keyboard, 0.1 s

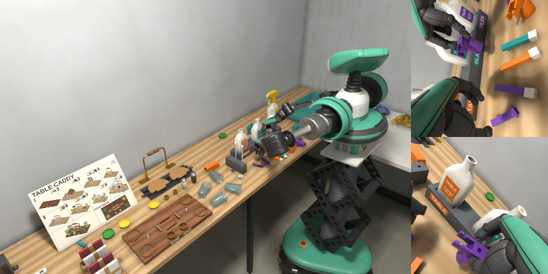R 325 981 1567, -1 100 0, -85 0 52, 19, tips 15 27 124, 23 61 126, 6 61 126, -10 41 57, -21 41 52. L 241 1025 1411, -35 93 5, -12 0 -99, 45, tips 15 -17 124, 24 -77 125, 6 -77 126, -10 -40 66, -22 -39 60. Base. Camera 1100, -4 52 85, 100 7 0

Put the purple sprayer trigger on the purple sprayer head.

R> d12 r22 w6 e1 x15 little 0 1 -1 L> d1 f4 s3 e1 j1
